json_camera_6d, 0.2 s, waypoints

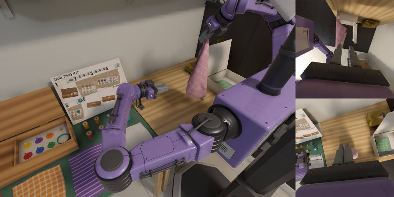R 262 -284 695, -25 25 93, 89 -32 33, 6. L 85 -59 753, 85 -17 49, -49 -57 65, 22. Base. Camera 717, -2 -74 -67
{"right": {"position": [0.262, -0.284, 0.695], "rotation": [-0.382, -0.913, 0.144, 0.889, -0.320, 0.328], "gripper": 0.006}, "left": {"position": [0.085, -0.059, 0.753], "rotation": [-0.169, 0.801, 0.574, -0.492, -0.574, 0.655], "gripper": 0.022}, "base": [0.000, 0.000, 0.000]}

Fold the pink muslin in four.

{"right": {"position": [0.262, -0.285, 0.696], "rotation": [-0.382, -0.913, 0.144, 0.888, -0.320, 0.329], "gripper": 0.005}, "left": {"position": [0.097, -0.056, 0.747], "rotation": [-0.165, 0.809, 0.565, -0.552, -0.550, 0.626], "gripper": 0.022}, "base": [0.000, 0.000, 0.000]}
